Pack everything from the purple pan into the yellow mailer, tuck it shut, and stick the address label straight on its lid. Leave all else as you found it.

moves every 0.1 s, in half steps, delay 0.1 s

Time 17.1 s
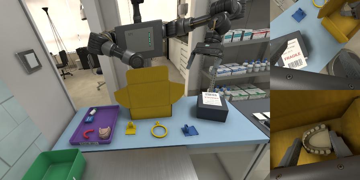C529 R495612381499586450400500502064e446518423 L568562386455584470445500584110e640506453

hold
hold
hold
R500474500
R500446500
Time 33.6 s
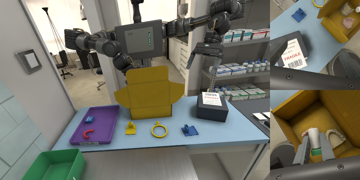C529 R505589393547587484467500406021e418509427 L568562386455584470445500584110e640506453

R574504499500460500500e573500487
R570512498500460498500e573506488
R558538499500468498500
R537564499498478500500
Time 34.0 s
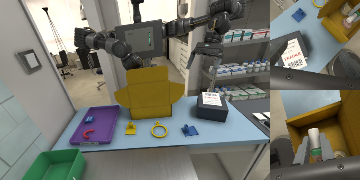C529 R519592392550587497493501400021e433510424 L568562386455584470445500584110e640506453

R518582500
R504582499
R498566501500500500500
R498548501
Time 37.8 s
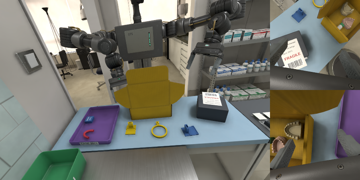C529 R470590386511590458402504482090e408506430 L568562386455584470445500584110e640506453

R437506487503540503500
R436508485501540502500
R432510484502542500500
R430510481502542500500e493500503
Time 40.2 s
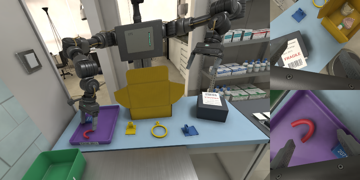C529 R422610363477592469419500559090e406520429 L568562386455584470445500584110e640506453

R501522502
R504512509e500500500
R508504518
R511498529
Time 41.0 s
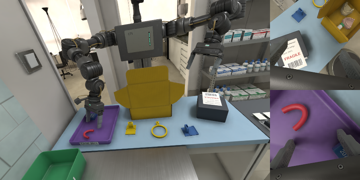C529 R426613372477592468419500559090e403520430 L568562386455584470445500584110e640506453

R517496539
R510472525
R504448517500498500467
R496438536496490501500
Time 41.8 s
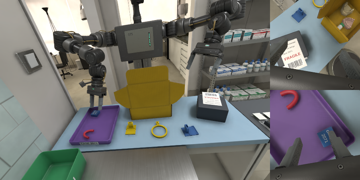C529 R427598394479588458411500546057e392507438 L568562386455584470445500584110e640506453

R494484567493482504500e475482519
R496492536
R499498514
hold
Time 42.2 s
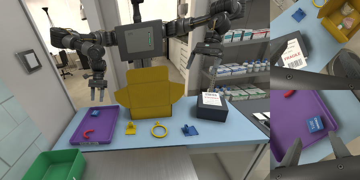C529 R426596402481586454408500539057e389504440 L568562386455584470445500584110e640506453

hold
hold
R493508486500494500500
R486518472500488500500
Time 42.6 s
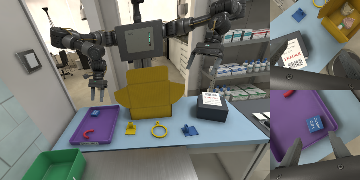C529 R426596402481587454407500538057e388505440 L568562386455584470445500584110e640506453

R480526456500484500500
R479532452500482500500
R481536460500486500500
R489538477500490500500
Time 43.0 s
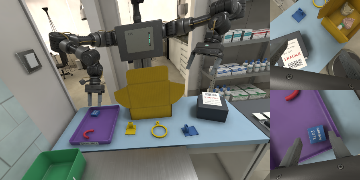C529 R422603393486587452404500528057e382511444 L568562386455584470445500584110e640506453

R498538489
R499538496498498500497
R500532498
R498524500500500500497
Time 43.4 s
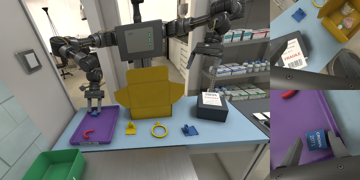C529 R422610392487587452403500526054e381517444 L568562386455584470445500584110e640506453

R500514500
R500506502500500500497
hold
R500498502500500500497
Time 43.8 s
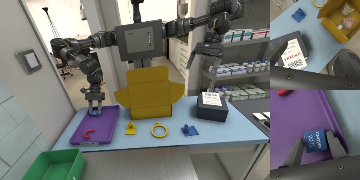C529 R422612392487587452403500526049e381519443 L568562386455584470445500584110e640506453

hold
R500500500500500500497
hold
R500500500500500500497
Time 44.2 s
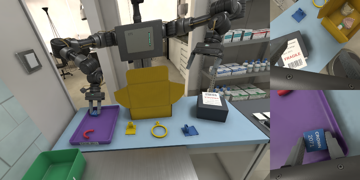C529 R422612392487587452403500526042e381519443 L568562386455584470445500584110e640506453

hold
R500496500
R500486500
R500472500e502474500
R501458502
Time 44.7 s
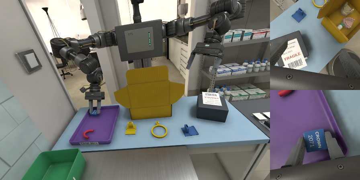C529 R421609392487587452403500526042e381516444 L568562386455584470445500584110e640506453

R503448507
R503450513
R503458513
R502476509
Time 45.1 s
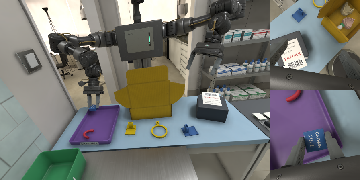C529 R422600394487587452403500526042e381510445 L568562386455584470445500584110e640506453

hold
hold
hold
R527492498500496500500
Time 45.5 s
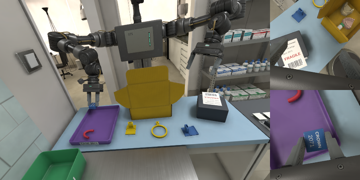C529 R422599394487587452403500526042e381509445 L568562386455584470445500584110e640506453

R555482495500488500500
R589472488500482500500
R606470486500478500500e567474460
R621470485500478500500e585474454
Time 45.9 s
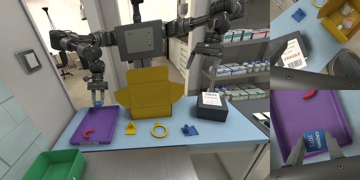C529 R437594392492587451401500516042e390506439 L568562386455584470445500584110e640506453

R623474486500478500500e588476457
R623478484500480500500e594480461
R623480482500480500500
R623486482500482500500
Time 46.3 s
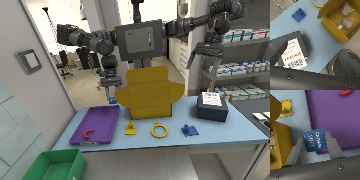C529 R461590389499587450400499501042e409502431 L568562386455584470445500584110e640506453

R625488483500484498500
R623494482499486498500
R623496482498488500500
R621500484500488500500e606502488
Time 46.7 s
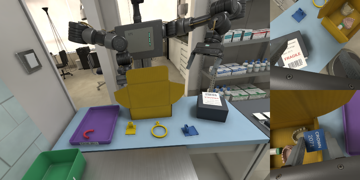C529 R486588385504587450400500491042e428502426 L568562386455584470445500583110e640506453

R623500482500490500500
R622502482498490500500
R619508483498490500500
R592532485500492500500
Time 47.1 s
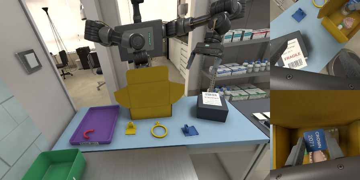C529 R510589382507587451401500484042e450505425 L568562386455584470445500584110e640506453

R564558491500494498500
R530580495
R509586498
R498574500
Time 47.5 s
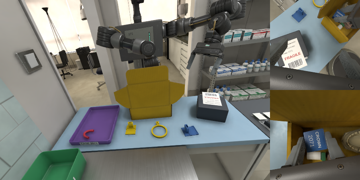C529 R519603380509587451402500482042e459516425 L568562386455584470445500584110e640506453

R498554501
R500534500
R500522502
R500510500
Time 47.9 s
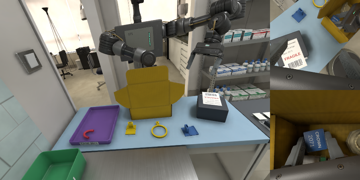C529 R519611380509587451402500482042e460522425 L568562386455584470445500584110e640506453

R498504500500500500509
hold
hold
hold
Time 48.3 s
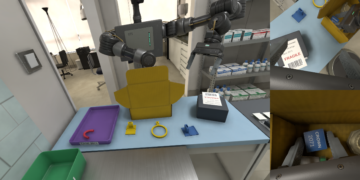C529 R519612380509587451402500482051e460522425 L568562386455584470445500584110e640506453

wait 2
R498476500
R498448500e496456501
R500414500
R495402505
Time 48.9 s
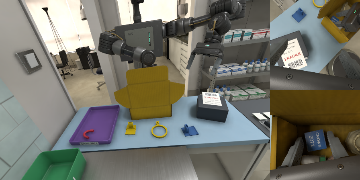C529 R519605380509587451402500482051e459515425 L568562386455584470445500584110e640506453

R469406509501496502500
R437424516503492503500
R407452521505488503500
R390472523507486504521
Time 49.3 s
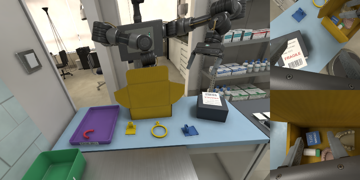C529 R512588382510587452402499478051e446503425 L568562386454584470445500584110e640506453

R383484524507484504500
R384488520507484504500e375478516
R387496510507482504500e382486521
R388502496509482504500
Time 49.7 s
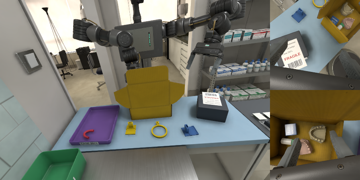C529 R489585387513589457405498468072e422499428 L568562386455584470445500584110e640506453

R388510479509482504500
R389516463509482504500
R394522454509482504500
R399524449507482504500
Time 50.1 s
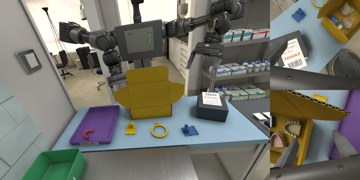C529 R467587382515592465410498456072e404502433 L568562386455584470445500584110e640506453

R401522448507482504500
R399522449507482504500e471510511
R401522450507482504500
R399524449507482504500
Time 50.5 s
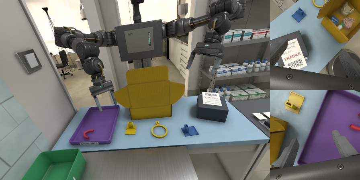C529 R447592372517594472416499445072e397505435 L568562386455584470445500584110e640506453

R401524450507484504500
R405522451507484504500
R419518458505486505500
R438514469503488505500
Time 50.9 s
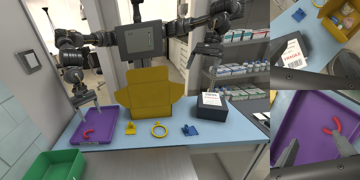C529 R428596362518596479423500436072e399509433 L568562386455584470445500584110e640506453

R465506481
hold
R498500500500500500500
hold
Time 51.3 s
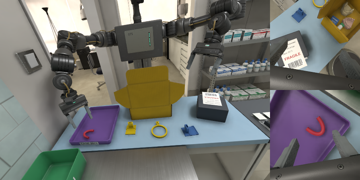C529 R422597358517597481426500433072e401510432 L568562386455584470445500584110e640506453

hold
hold
R505516495
R511532490500498500500
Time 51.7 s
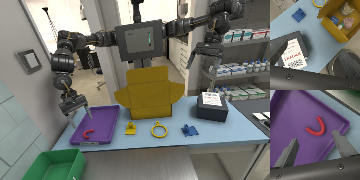C529 R421598358517597481426500433072e402511432 L568562386455584470445500584110e640506453

R515548487
R514550485500498500500
R509548490
R503542495500498500497
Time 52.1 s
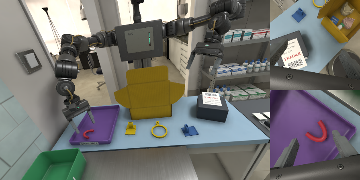C529 R424607356518597481427500432072e407518429 L568562386455584470445500584110e640506453

R500532498498500500496
R502526500
R502514500500500500497
hold
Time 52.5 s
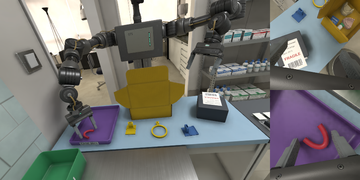C529 R425613356518597481427500432065e408522429 L568562386455584470445500584110e640506453

R500500500500500500497
hold
R498498500500500500497
hold
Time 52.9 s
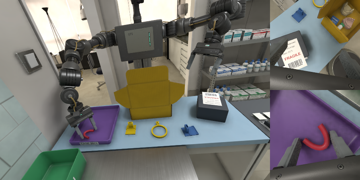C529 R425613355518597481427500431059e408523428 L568562386455584470445500584110e640506453

R500500500500500500497
hold
R502500500500500500497
hold
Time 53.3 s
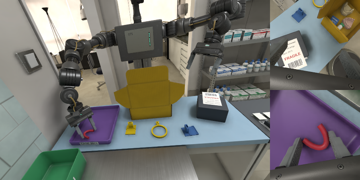C529 R425613355518597481427500431056e408523428 L568562386455584470445500584110e640506453

R500500500
R498498500500500500496
R500486500500500500508
R500472502
R497456503
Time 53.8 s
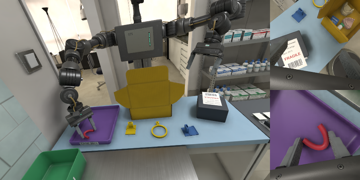C529 R425612355518597481427500431056e408521429 L568562386455584470445500584110e640506453

R494450507
R492448508
R491458510
R494476509
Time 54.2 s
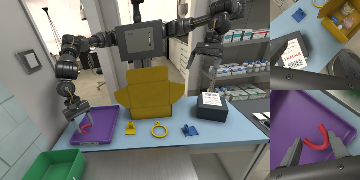C529 R423602357518597481427500431056e404514430 L568562386455584470445500584110e640506453

R497490503
hold
hold
hold
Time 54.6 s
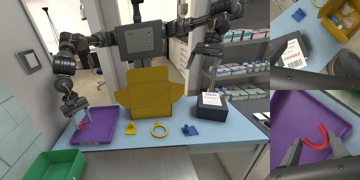C529 R423600357518597481427500431056e404513431 L568562386455584470445500584110e640506453

R519496515500504500500
R542490531500508500500
R567482549500512500500
R583478559500514500500
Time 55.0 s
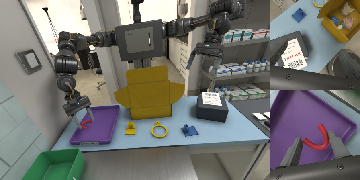C529 R428599361517597481425500434056e400510433 L568562386455584470445500584110e640506453

R589478566500516500500
R593476567500516500500
R593476567500516500500
R593478567502516499500
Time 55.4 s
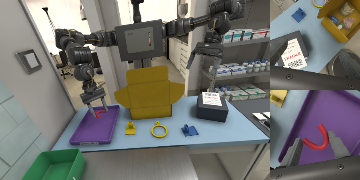C529 R446595374514597478418499443056e399506434 L568562386455584470445500584110e640506453

R593478567502518499500
R595478568500518500500
R596480562500518500500
R600484555500516500500
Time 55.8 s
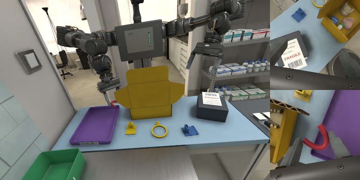C529 R464590387512596476412499453056e407503431 L568562386455584470445500584110e640506453

R608490540502518500500
R612498522502518500500e609494474
R615504509500520500500e618498479
R616508503500518500500e619506485
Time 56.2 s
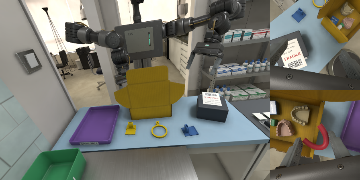C529 R485589394509597476407499464056e428501426 L568562386455584470445500584110e640506453

R611518502500518500500e615516490
R597530500500516498500
R566550501498510500500
R533568502498504500500
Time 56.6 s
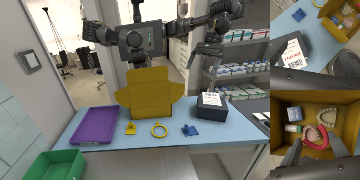C529 R506593394506597475403500476056e448506425 L568562386455584470445500584110e640506453

R508564500
R499548498
R498530500
R500522502
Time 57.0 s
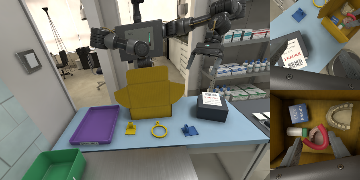C529 R508605394506597475403500476056e450514424 L568562386455584470445500584110e640506453

hold
R500504500500500500510
hold
hold
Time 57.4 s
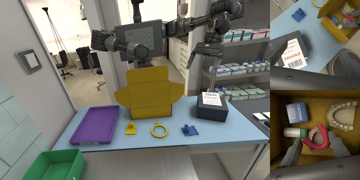C529 R509607394506597475403499476062e450515424 L568562386455584470445500584110e640506453

hold
hold
hold
R500472500 L489500495501508494460
R498444500 L476500488503516488460
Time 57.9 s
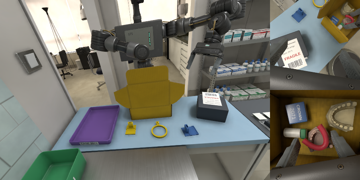C529 R509606394506597475403500476066e450514424 L568562386455584470445500584110e640506452

R492410500500496500500 L462498479504524482460
R482400500501488502460 L455498475505528479460
R466406498503476505460 L451498472507532477460
R453424497503464507460 L449498471508534475460
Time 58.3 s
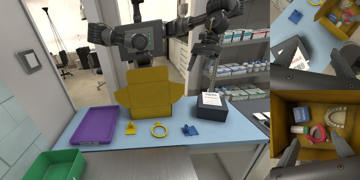C529 R507589394506597475404499471066e445501426 L561562382461590480460503592056e626499441

R446438495504460509460e449444515 L449498471506534475470e386452444
R446446495504458509473e455448516 L449498471506534475500e379444455
R446448495504458509500 L453498472506534475500e371450461
R445448497502458509500 L457498473506532477500e366456468
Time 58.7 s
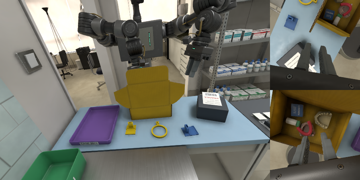C529 R496577393507598479416494446020e435491429 L551562376474596493484502599019e602490431

R446448493502458509500 L462498477505526481500e378466477
R448452492503460507500 L472498481504520484500e402478487
R452458486504460507500 L484498488502512490500
R453466481505458505500
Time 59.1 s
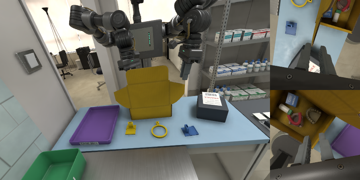C529 R485567392508598483435492425019e427484432 L544561372485599500501500600019e582485428

R457472473505458503500
R458478467506458501500
R460486462506458501500
R457490457506458499500
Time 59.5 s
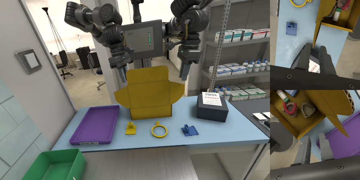C529 R477562386510599489459494409019e424482434 L544561371486599500502500600019e581485428

R462496454507458497500
R464498452505460497500
R473500459504466499500
R479500468504474499500
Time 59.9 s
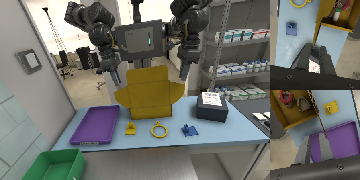C529 R469561377513599496486498401019e428482433 L544561371486599500502500600019e582485428

R488500483502486499500
hold
hold
hold
